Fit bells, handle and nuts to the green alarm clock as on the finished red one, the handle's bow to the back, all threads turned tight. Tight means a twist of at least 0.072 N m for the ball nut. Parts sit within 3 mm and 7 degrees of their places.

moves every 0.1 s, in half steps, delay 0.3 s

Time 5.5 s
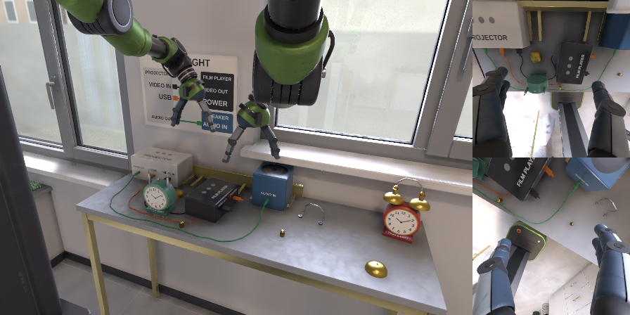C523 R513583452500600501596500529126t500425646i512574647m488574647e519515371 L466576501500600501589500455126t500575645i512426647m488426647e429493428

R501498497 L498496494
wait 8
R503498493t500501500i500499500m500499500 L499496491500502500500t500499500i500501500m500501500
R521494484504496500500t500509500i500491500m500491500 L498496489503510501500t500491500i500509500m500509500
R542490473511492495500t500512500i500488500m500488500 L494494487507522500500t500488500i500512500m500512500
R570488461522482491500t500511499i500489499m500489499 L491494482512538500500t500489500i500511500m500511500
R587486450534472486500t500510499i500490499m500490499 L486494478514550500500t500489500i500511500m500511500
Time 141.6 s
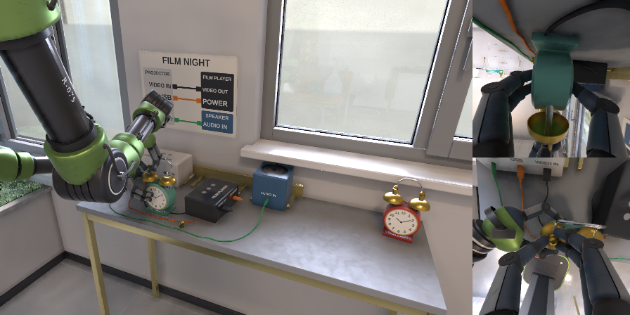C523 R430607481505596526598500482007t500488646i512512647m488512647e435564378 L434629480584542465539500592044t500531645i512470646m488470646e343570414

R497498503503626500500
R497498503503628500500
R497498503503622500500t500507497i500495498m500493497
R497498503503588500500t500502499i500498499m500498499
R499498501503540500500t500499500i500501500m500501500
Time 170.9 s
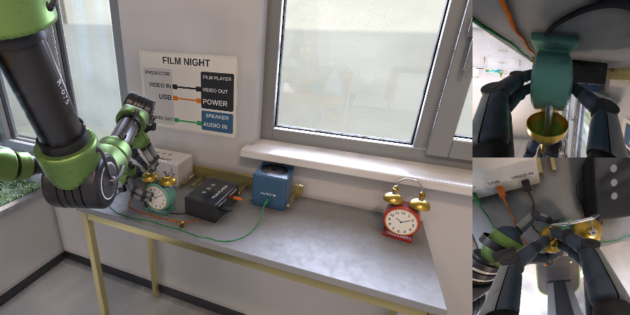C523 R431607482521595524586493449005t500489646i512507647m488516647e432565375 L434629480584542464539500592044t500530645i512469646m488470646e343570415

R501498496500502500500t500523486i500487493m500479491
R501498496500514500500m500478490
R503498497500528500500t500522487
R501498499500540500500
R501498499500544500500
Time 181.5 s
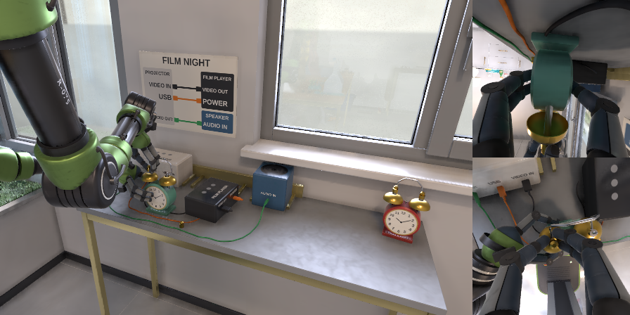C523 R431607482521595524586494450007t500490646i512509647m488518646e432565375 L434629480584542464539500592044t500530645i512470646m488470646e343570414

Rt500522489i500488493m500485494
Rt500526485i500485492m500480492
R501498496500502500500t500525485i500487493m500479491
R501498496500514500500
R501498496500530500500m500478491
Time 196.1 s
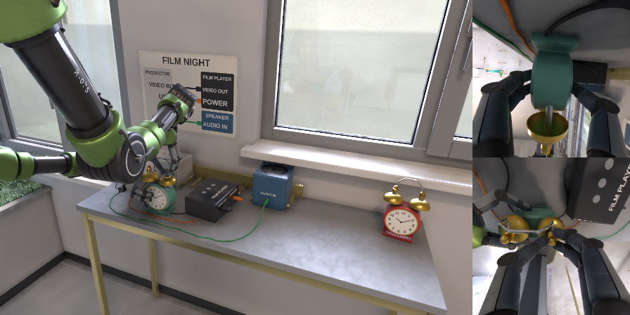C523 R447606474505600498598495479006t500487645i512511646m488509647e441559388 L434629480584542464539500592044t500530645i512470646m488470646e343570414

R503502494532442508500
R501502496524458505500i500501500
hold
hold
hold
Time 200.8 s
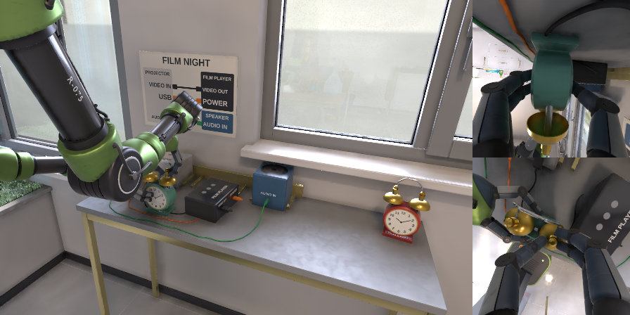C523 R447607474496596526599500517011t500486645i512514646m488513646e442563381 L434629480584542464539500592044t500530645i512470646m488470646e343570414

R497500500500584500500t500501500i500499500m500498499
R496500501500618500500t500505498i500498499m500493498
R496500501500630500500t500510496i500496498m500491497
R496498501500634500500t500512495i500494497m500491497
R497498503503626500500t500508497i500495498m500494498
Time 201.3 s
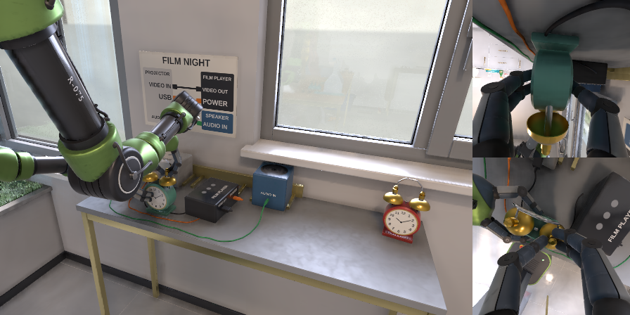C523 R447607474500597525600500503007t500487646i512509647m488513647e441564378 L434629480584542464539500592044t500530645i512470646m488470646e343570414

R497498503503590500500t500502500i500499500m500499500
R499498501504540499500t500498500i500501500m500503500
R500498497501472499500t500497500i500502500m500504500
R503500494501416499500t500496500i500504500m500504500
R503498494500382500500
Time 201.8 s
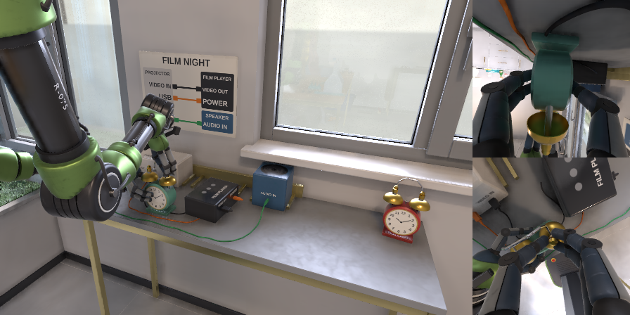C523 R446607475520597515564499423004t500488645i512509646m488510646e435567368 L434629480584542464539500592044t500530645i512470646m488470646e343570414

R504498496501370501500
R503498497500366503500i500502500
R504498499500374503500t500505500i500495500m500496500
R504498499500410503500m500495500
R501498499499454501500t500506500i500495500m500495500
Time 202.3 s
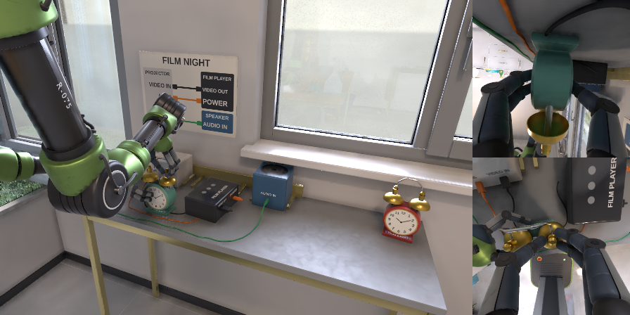C523 R446607474510597524594499465013t500484646i512513647m488515647e438566372 L434629480584542465539500592044t500530645i512470646m488470646e343570414

Rt500501500i500494500m500500499
R499498499499504499500t500503499i500498499m500498499
R499500499499542499500t500507497i500495498m500494498
R497500500499586499500t500509496i500495497m500492498
R494500500500618500500
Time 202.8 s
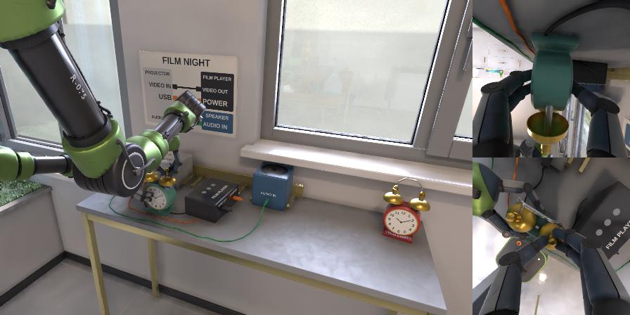C523 R447607474494597525597500523006t500488646i512509647m488512647e442562382 L434629480584542464539500592044t500530645i512470646m488470646e343570414

R496498501501630501500t500509496i500494497
R496498501503632500500t500510496m500492497
R497498503503626500500t500511496i500492497
R497498503503590500500t500511495m500491496
hold
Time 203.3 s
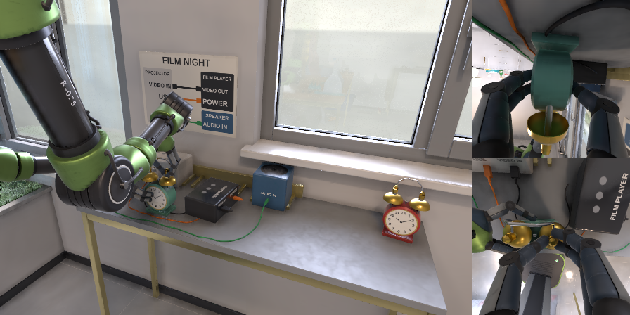C523 R446607474509597523594499466004t500489645i512508647m488511647e438566373 L434629480584542464539500592044t500531645i512470646m488470646e343570414

hold
R499498499
hold
Rt500508497i500494497m500493497
R499498499500502500500t500503499i500498499m500498499
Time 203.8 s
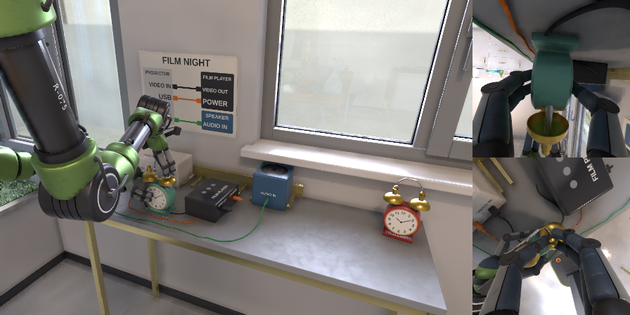C523 R447607475520597515559500419003t500490645i512508647m488511647e434567368 L434629480584542464539500592044t500530645i512470646m488470646e343570414

R499500499500494500500t500499500i500501500m500501500
R500500497500458500500t500498500i500502500m500502500
R500500494500414500500t500497500i500503500m500503500
R503500494500382500500t500496500i500503500m500504500
R504498496501370501500m500502500
R506498497501366501500t500499500
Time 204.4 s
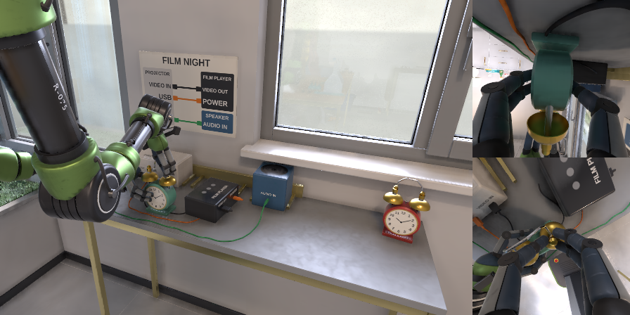C523 R446607475519597517568500427007t500487646i512511647m488513647e434567368 L434629480584542464539500592044t500531645i512470646m488470646e343570414

R504498499500374503500t500505500i500494499m500495500
R501498499499410501500
Rt500505500i500494500m500494500 Li500524492m500523493
Rt500500499i500495500m500500499
R500500497500504500500t500504498i500499499m500496498
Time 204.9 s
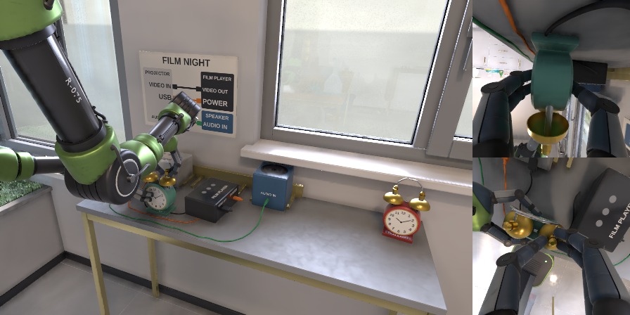C523 R447607474497596526599500512008t500487646i512511647m488513647e441564378 L434629480584542464539500592044t500530645i512470646m488470646e343570414

R499500499500542500500t500508496i500497497m500493497
R497500500500586500500t500509496i500496497m500492497
R496498501499618499500t500508497
R496498501500632500500t500508497m500492497
R496498501500634500500t500509497i500495498
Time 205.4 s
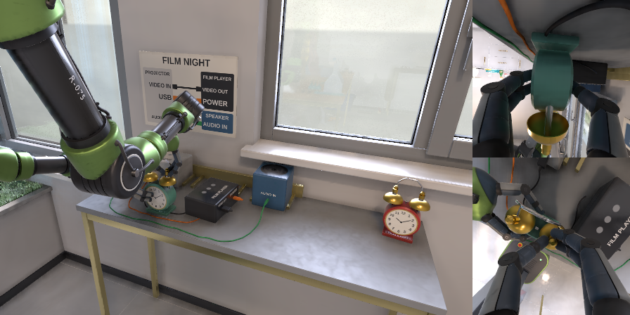C523 R446607474497597526599500511004t500489645i512507646m488512647e442563381 L434629480584542464539500592044t500530645i512470646m488470646e343570414

R497498503503628500500t500507498i500496499m500494498 L497508497
R499496501503590500500t500502499i500499499m500498499
R497498500504542499500t500499500i500501500m500501500
R499498496503472500500t500498500i500502500m500502500
R500498494501418499500t500497500i500503500m500503500
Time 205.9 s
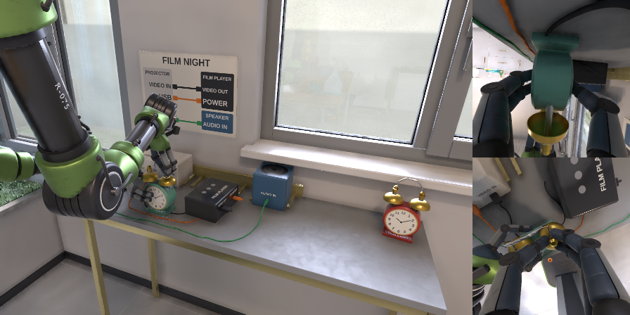C523 R446607475519597516568499427003t500489645i512507646m488511646e435567369 L434629480584542464539500592044t500531645i512470646m488470646e343570414

R503498494500382500500
R504498496501370501500m500502500
R503498497500366503500i500501499m500500499
R503498497500374503500t500504500i500501500m500496500
R501498499499410501500
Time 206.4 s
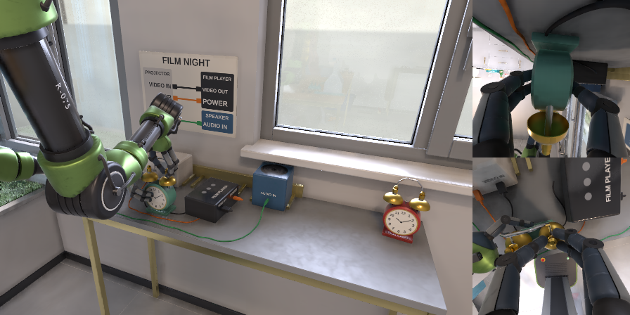C523 R447607474512597522590499456010t500486645i512511646m488515647e436567370 L434629480584542464539500592044t500531645i512470646m488470646e343570414

Rt500504501i500501501m500496501
Rt500502499i500499500m500499499
R500500500500504500500t500505497i500496499m500496498
R500500500500544500500t500509495i500493497m500493496
R499500501500586500500t500510495
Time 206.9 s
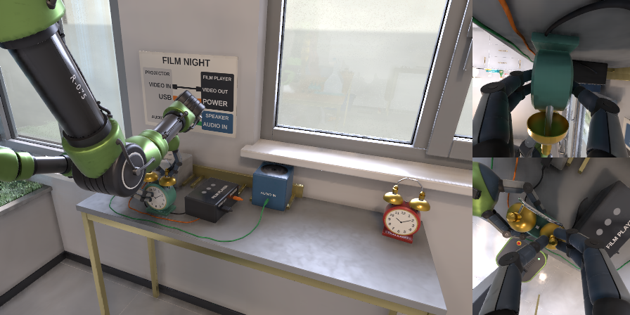C523 R446607474494597525597500523007t500488646i512512646m488513647e442562382 L434629480584542464539500592044t500531645i512470646m488470646e343570414

R496498501500618500500i500495498m500492497
R496498501500630500500m500493498
R497498503501634499500
R497498503501628499500t500507497i500497499m500494498
R497498503503590500500t500502499i500499499m500498499
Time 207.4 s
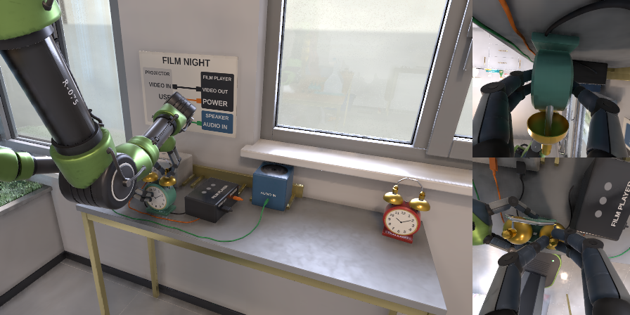C523 R446607474506597524597500475004t500489644i512509645m488512646e439565375 L434629480584542464539500592044t500531645i512470646m488470646e343570414

R497498500503540500500t500499500i500501500m500501500
R500498497503472500500t500498500i500502500m500502500
R502498493501418499500
R503498494501382499500
R504498496501370501500
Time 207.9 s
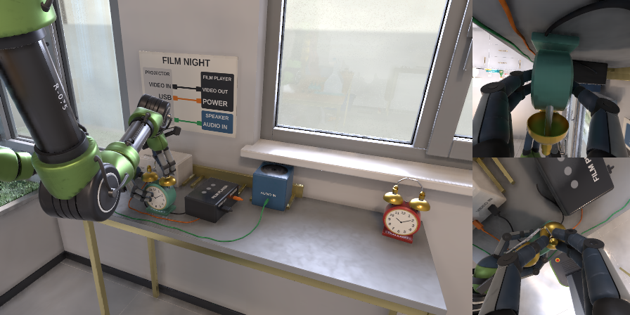C523 R446607475520597515561499421007t500488645i512510645m488513646e434567368 L434629480584542464539500592044t500531645i512470646m488470646e343570414

R504498499500366503500m500499500
R504498499500374503500t500498501i500502501m500497501
R503498497499412501500m500496501
R500498497499454501500m500495500
Rt500503499i500499500m500498499
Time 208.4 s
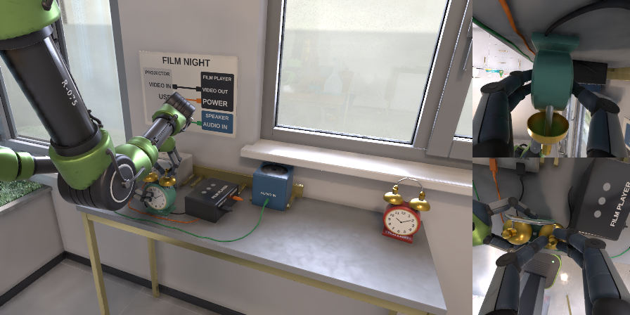C523 R447607474502597526600499494009t500486645i512512646m488513646e439565375 L434629480584542464539500592044t500531645i512470646m488470646e343570414

R499500499499504501500t500507497i500495498m500496497
R499500501499544499500t500510496i500492497m500493496
R496500501499586499500t500507497i500495498m500494497
R496500501499618499500t500505499i500498500m500496499
R496498501500630500500
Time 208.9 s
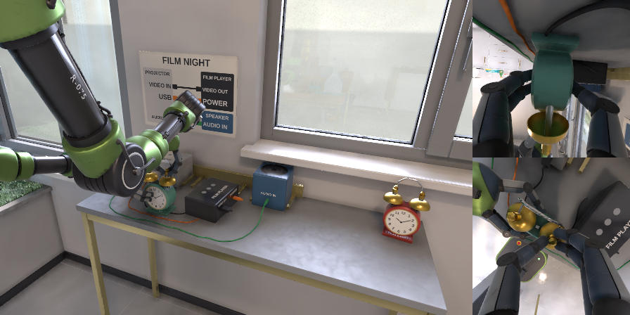C523 R447607474494597525598501521006t500488644i512511646m488511646e442562382 L434629480584542464539500592044t500531645i512470646m488470646e343570414

R497498503503632500500
R496500504503626500500t500504498i500498499
R497500503504588499500t500501499i500499499m500499499
R499500501503540500500t500499500i500501500m500501500
R500500497501470499500t500497500i500502500m500502500
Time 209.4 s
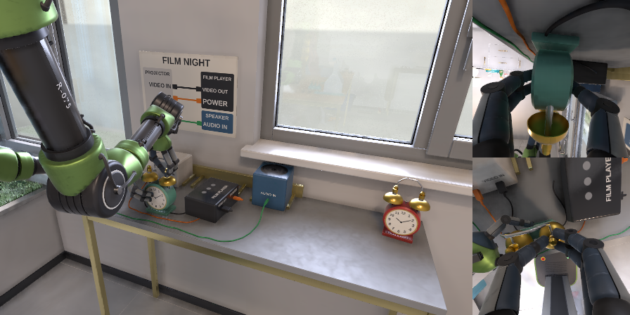C523 R446607474516597519579499439005t500489645i512510646m488511646e436567371 L434629480584542465539500592044t500531645i512470646m488470646e343570414

R501500496500416500500t500498500
R503500494500382500500
R504498496501370501500
R503498497501366501500
R503498497500372503500t500502501i500497501m500496500
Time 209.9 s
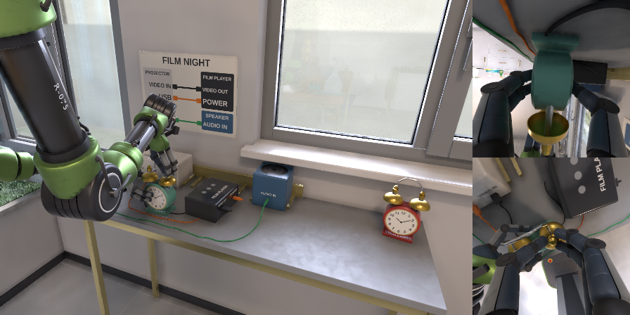C523 R446607474516597520580499440009t500486644i512512646m488513646e435567369 L434629480584542464539500592044t500531645i512470646m488470646e343570414

R501498499500410503500t500498501
R501498499499452501500i500496500m500501500
Ri500495500
R499498499497502500500i500494500
R496500499497542500500t500501500i500499500m500499500
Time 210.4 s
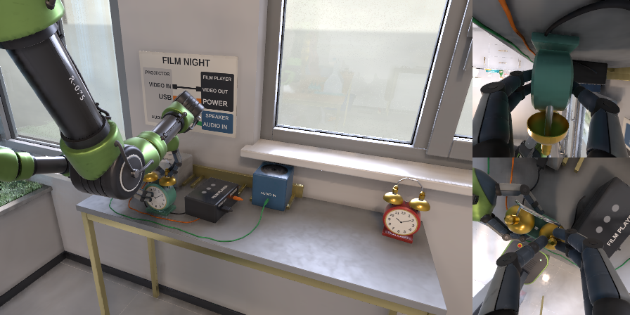C523 R447607474495596526598500520008t500486645i512511647m488511647e442563381 L434629480584542464539500592044t500531645i512470646m488470646e343570414

R496500499500586500500t500505498i500498498m500495499
R494500500500618500500t500509497i500495497m500492498
R494498500500630500500t500510496i500493497m500491497
R496498501500634500500
R496498501503628500500t500508497m500492497
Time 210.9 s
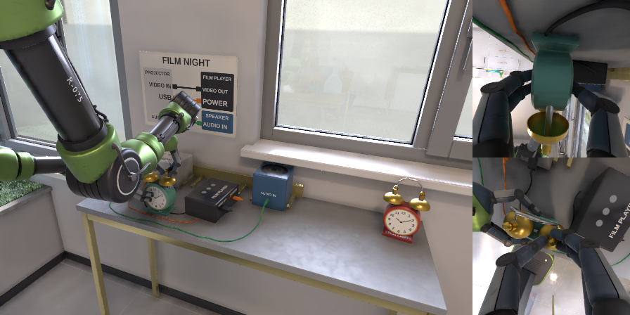C523 R447607474502597525600500494005t500487645i512506646m488512647e441564379 L434629480584542464539500592044t500531645i512470646m488470646e343570414

R496496501504590499500m500492497
R496496501504546499500
Ri500494497
hold
hold
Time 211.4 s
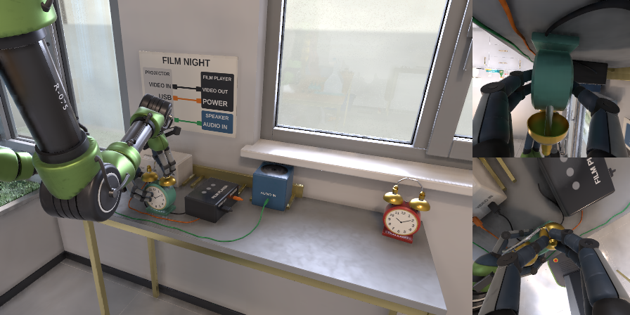C523 R447607475520597515561499421002t500489644i512505646m488511646e435567368 L434629480584542464539500592044t500531645i512470646m488470646e343570414

R499498499500502500500t500506498i500495498m500493498
R496498499500494500500t500502499i500498499m500498499
R497500497500458500500t500499500i500501500m500501500
R499500496500414500500t500498500i500502500m500502500
R502500493500382500500t500497500i500502500m500503500
R503498494501368501500i500501499
R503498497500366503500
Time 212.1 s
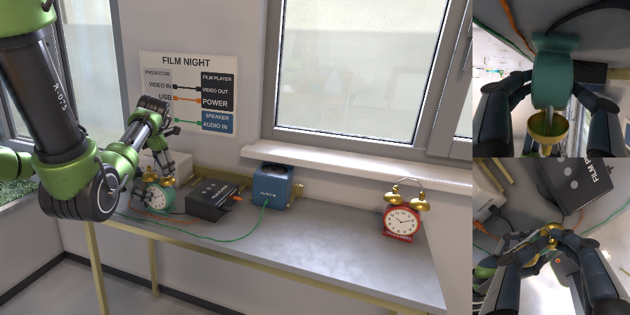C523 R446607475520597516563500422004t500488644i512506646m488512647e434567368 L434629480584542464539500592044t500531645i512470646m488470646e343570414

R504498499500374503500t500502501i500499500m500495500
R501498499499412501500i500500501
R501498499499454501500t500503501i500501500m500499500
Rt500504500
R499498501500504500500t500501500i500498499m500497499
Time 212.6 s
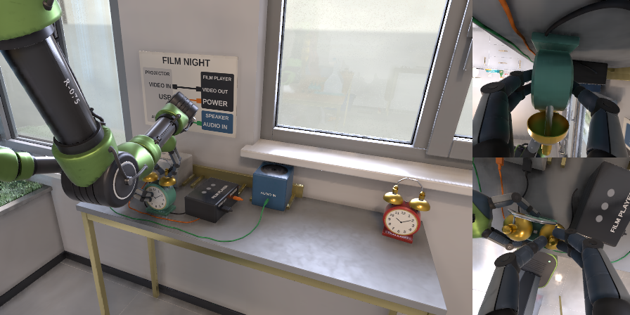C523 R446607474499597526600500504010t500486645i512510646m488514647e441564378 L434629480584542464539500592044t500531645i512470646m488470646e343570414

R499500501499544499500t500504498i500494499m500493498
R496500501499586499500t500507497i500492498m500491497
R494500500500618500500t500505497i500495498m500493497
R493498501501630499500t500506497m500493497
R494498503501634499500t500506497m500492497
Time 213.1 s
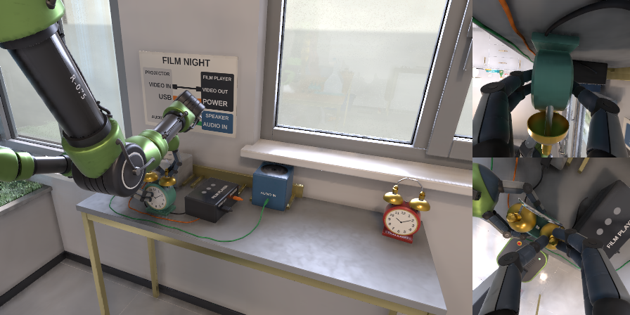C523 R446607474495597525598500518006t500488646i512509646m488513647e442562381 L434629480584542464539500592044t500531645i512470646m488470646e343570414

R496498504503626500500t500505498m500494498
R496498501503590500500t500502500i500499500m500498500
R497498500504540499500t500499500i500501500m500501500
R499498496501472499500t500497500i500502500m500502500
R500500494501416499500t500496500i500503500m500503500
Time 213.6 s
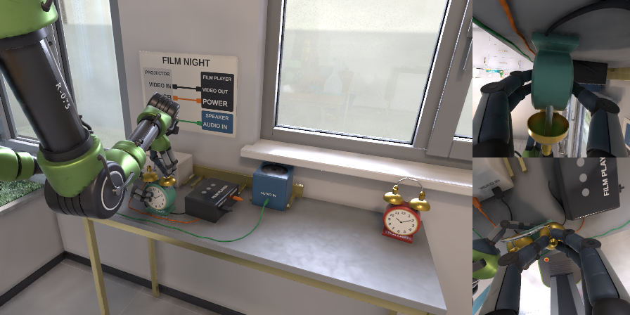C523 R446607475518597517574499432003t500489644i512507646m488511646e435567369 L434629480584542464539500592044t500531645i512470646m488470646e343570414

R503498494500382500500m500502500
R501498496501370501500t500499500
R503498497500368503500
R504498499500374503500t500503501m500495500
R504498499500410503500m500494500
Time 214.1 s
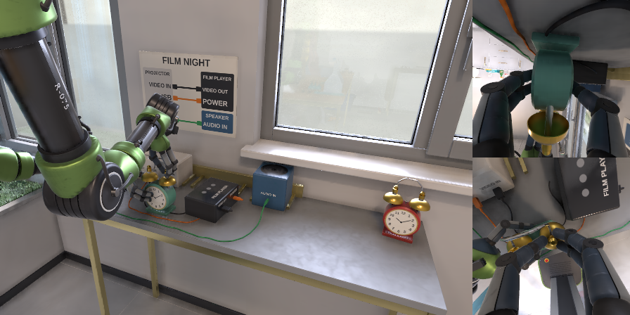C523 R446607474514597521585499448010t500485645i512511646m488515647e436567370 L434629480584542464539500592044t500531645i512470646m488470646e343570414

Rt500504500m500499499
Rt500501500m500497499
R499500499499504499500t500504498i500497499m500494498
R497500500499542499500t500508496i500494498m500491497
R496500501499586499500t500511495i500492497m500489496
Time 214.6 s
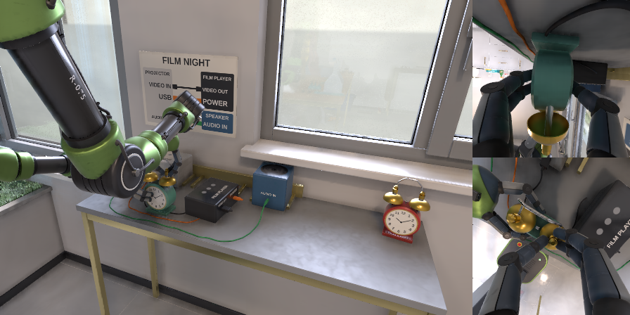C523 R446607474494596526597500522008t500487646i512512646m488513647e442562381 L434629480584542464539500592044t500531645i512470646m488470646e343570414

R496498501499618499500t500508496i500495498m500491496
R496498501500630500500t500506498i500498499m500492497
R496498501501632501500t500507497i500498499m500491497
R497498503503626500500t500506498m500493498
R496498501503590500500t500502499i500499499m500498499
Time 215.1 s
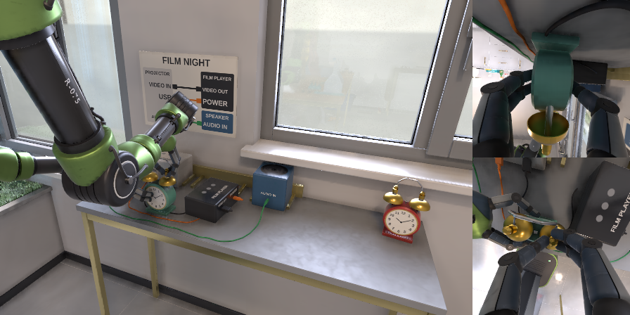C523 R446607474505597524599499484004t500489645i512508645m488512647e439565375 L434629480584542464539500592044t500531645i512470646m488470646e343570414

R497498500503540500500t500499500i500501500m500501500
R497498497501472499500t500498500i500502500m500502500
R500500494501416499500t500497500i500502500m500502500
R503500494501382499500
R504500496501370501500t500499500
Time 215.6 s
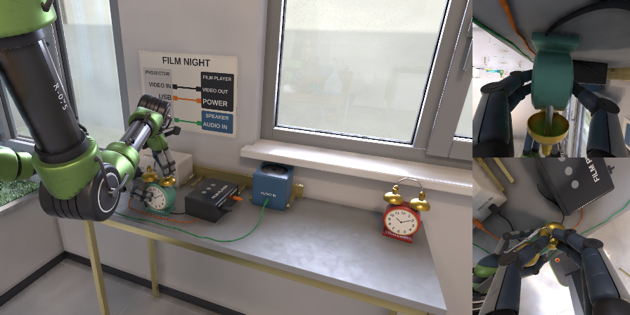C523 R446607475520597515560500420006t500488645i512510646m488514647e434567368 L434629480584542464539500592044t500531645i512470646m488470646e343570414

R504498499500368503500
R504498499499374501500t500503500i500501500m500494499
R503496497499410501500t500504501
Rm500494500
Rt500500499m500498499
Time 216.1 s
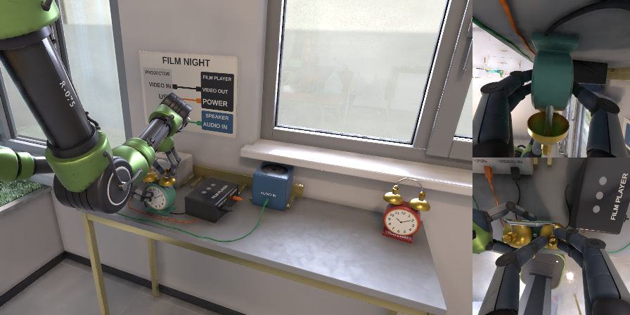C523 R446607474505597526599499484011t500486645i512512646m488515647e439565375 L434629480584542464539500592044t500531645i512470646m488470646e343570415

R500500500499504501500t500504497i500497499m500495497
R499500501500542500500t500508496i500493498m500492496
R497500503500586500500t500509496m500491496
R496500501499618499500t500505498i500497499m500494498
R496498501500630500500t500505498i500499500
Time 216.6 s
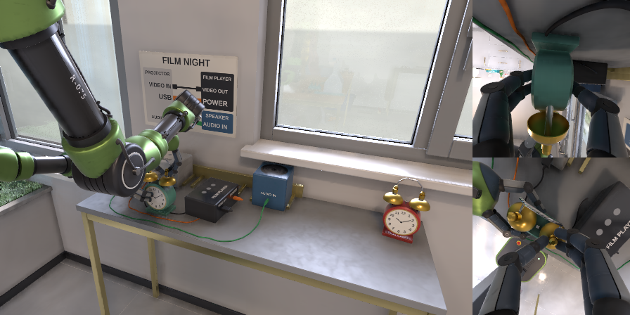C523 R446607474494597525597500523007t500488645i512513646m488512647e442562382 L434629480584542464539500592044t500531645i512470646m488470646e343570414

R494498503501632499500
R496498504503626500500t500504498m500495498
R496498501503590500500t500501499i500499499m500498499
R497498500503540500500t500499500i500500499m500501500
R500500497501470499500t500497500i500501499m500502500
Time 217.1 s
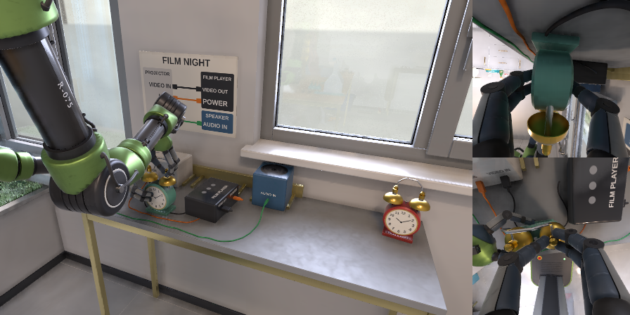C523 R446607475514597520585499447004t500489644i512510646m488511646e436567371 L434629480584542464539500592044t500531645i512470646m488470646e343570414

R501500496501416499500i500501500
R503500494500380500500
R503500494501370501500
R504500496501366501500
R503498497500374503500t500501501i500498501m500496500
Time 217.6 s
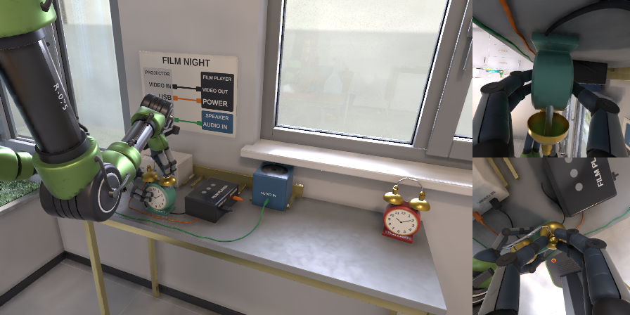C523 R446607475518597518574499432009t500487644i512512645m488513646e435567369 L434629480584542464539500592044t500531645i512470646m488470646e343570414

R503496500499410501500t500502501i500497501m500495500
R501498499i500496500m500501500
Rt500504501i500495500m500501500
R499500499499502499500t500499501i500495500
R497500500499542499500t500499500i500494500
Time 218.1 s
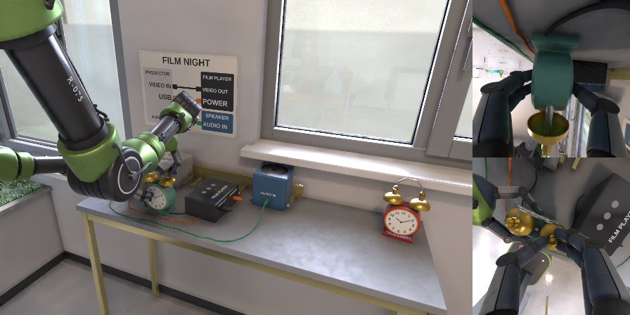C523 R446607474496596526599500517008t500487645i512512647m488513647e442563380 L434629480584542464539500592044t500531645i512470646m488470646e343570414

R497500500500586500500t500504498i500498499m500496499 Lt500472491i500523493m500522494
R494500500500618500500t500508497i500496498m500493498
R494498500500630500500t500511495i500494496m500491496
R496498501500632500500t500511495m500491496
R496498501503626500500t500510496i500493497
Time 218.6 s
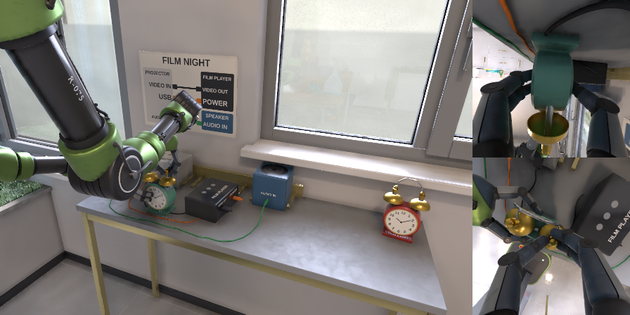C523 R446607474500597525600499503005t500488646i512506647m488514647e441564378 L434629480584542464539500592044t500531645i512470646m488470646e343570414

R496498501503590500500i500495498m500491497
R496498499504548499500
R496498499503516500500
R497498497
Ri500496498m500489496
